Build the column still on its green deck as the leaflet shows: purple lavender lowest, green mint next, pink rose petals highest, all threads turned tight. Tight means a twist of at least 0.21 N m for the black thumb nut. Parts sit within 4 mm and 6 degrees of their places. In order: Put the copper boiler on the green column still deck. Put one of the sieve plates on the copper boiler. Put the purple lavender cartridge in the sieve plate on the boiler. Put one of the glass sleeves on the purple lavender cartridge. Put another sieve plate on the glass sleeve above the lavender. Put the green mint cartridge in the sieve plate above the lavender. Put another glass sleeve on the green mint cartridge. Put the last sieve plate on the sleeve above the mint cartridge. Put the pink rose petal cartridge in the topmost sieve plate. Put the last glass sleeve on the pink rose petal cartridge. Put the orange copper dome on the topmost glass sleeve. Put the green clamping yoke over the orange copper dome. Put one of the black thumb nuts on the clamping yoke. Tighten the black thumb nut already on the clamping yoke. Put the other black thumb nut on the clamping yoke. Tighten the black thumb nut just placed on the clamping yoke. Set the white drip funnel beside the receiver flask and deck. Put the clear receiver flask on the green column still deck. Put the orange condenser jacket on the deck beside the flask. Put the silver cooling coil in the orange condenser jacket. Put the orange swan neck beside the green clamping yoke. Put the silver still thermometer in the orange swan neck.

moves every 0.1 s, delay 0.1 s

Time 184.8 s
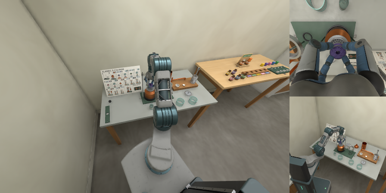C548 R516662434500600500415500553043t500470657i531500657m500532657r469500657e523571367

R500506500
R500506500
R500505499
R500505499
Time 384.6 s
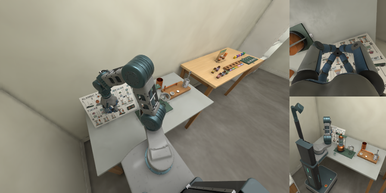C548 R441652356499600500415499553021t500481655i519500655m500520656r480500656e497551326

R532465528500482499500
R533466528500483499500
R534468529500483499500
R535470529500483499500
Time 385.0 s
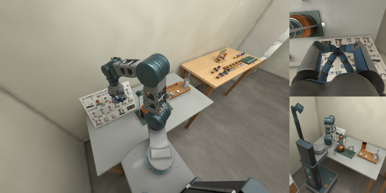C548 R457635369499600500403499526021t500481655i519500655m500520656r480500656e512549325

R537472530500483499500
R538474530500483500500
R541477528500483500500
R543480526500483499500t500526484
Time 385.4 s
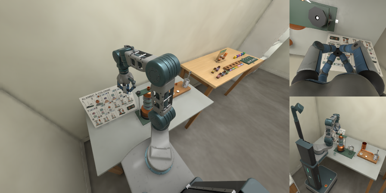C548 R471625380499600500400499503021t500481655i519500655m500520656r480500656e518549326

R546482523500483499500e520501504
R548484518501483500500
R551484512501486500500
R551483505500492500500
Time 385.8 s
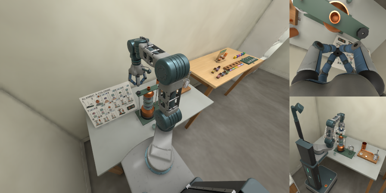C548 R490617389499600500403499477021t500481655i519500655m500520656r480500656e526549327

R551484500
R552485496
R548490493
R540498492500500499500
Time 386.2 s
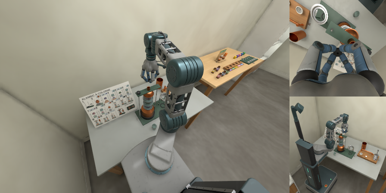C548 R513610390499600500404499470021t500481655i519500655m500520656r480500656e536549322

R528507494t500521488i467500478m500465476r533500478
R514514497t500519490i470500481m500468479r530500481
R505515499i471500482m500469480r529500482
Rt500518491i472500483m500470481r529500483
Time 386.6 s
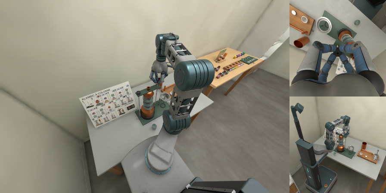C548 R525612388500600500404500470021t500480656i520500655m500520656r480500656e541549317

hold
hold
R499501500
R499503500
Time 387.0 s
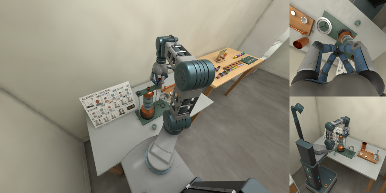C548 R526614388500600500404500471021t500480656i520500656m500520656r479500656e541549317

R499504500
R499504500
R499504500
R500505500
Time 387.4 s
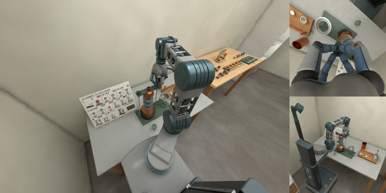C548 R525616388500600500404500470021t500480656i520500656m500520656r479500656e541549317

R500505500
R500504500
R500504500
R500504500
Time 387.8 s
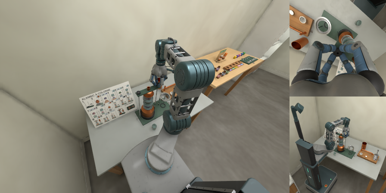C548 R525618388500600500404500470021t500480656i520500656m500520656r479500656e541549317

R500503500
Rt500520490i470500481m500468479r531500481
Rt500522488i466500477m500464475r534500477
Rt500525485i463500473m500461471r538500473
Rt500526484i461500471m500459469r539500471
R500501500500512500500
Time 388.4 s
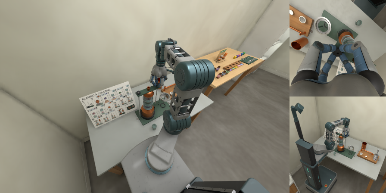C548 R525619388500600500404500470021t500480656i520500656m500520656r480500656e541549317

R499501500500533500500
R499501500500548500500
R499501500499553500500
R499501500499554500500
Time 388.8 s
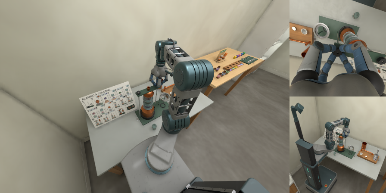C548 R525619388500600500402500521021t500480656i519500655m500520656r480500656e539548317

R499501500500554500500
R499501500500554500500e495500499
R499501500499554500500
R499501500499554500500
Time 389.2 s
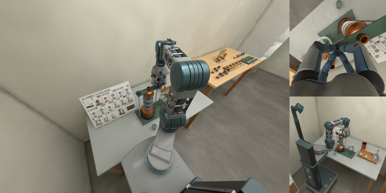C548 R525619388500600501439499579021t500480656i519500655m500520656r480500656e537548316

R499501500500554500500
R499501500500553500500
R499501500500553500500
R499501500499554500500
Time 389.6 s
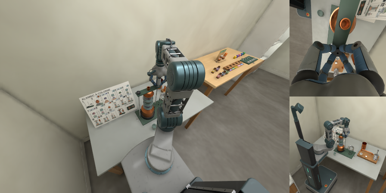C548 R525619388500600500514500599021t500480656i519500655m500520656r480500656e532548316

R499501500499554500500
R499501500500553500500e492500500
R500501500500553500500
R500501500500553500500
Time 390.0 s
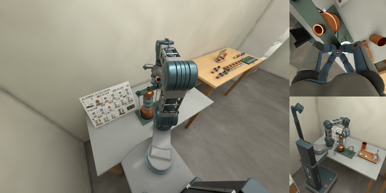C548 R525619388500600500581500559021t500480656i519500655m500520656r480500656e528548316

R499501500500554500500
R499501500500554500500
R499501500500553500500
R499501500500553500500
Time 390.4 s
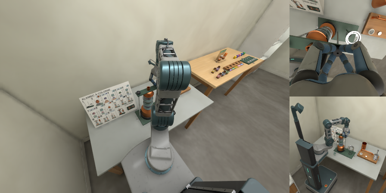C548 R525619388500600500599500483021t500480656i519500655m500520656r480500656e523548316

R499501500500553500500e490500500
R500501500500554500500
R500501500500554500500
R499501500500542500500
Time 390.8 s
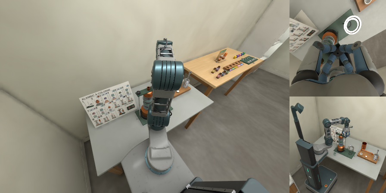C548 R525619388499600500557500418021t500480656i519500655m500520656r480500656e518548317

R499501500500520499500
hold
hold
hold
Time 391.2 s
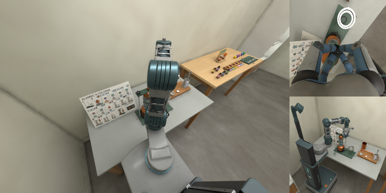C548 R525619388500600500522500402021t500480656i519500656m500520656r480500656e515548317

Rt500513494i478500488m500477487r522500488
Rt500499500i501500500m500499500r500500501
Rt500498500i502500500m500502500r498500500
Rt500496500i504500500m500504500r496500500
Rt500494500i506500500m500507500r493500500
Rt500492501i508500501m500508500r492500500
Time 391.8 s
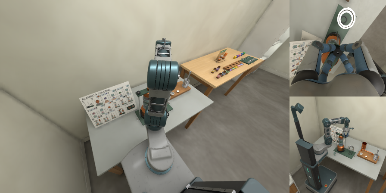C548 R525619388500600500522500402027t500477656i523500656m500523657r477500656e515548317

Ri506500501r495500501
Rt500497501m500503501r497500501
R500500500500488501500
R500500500500466501500
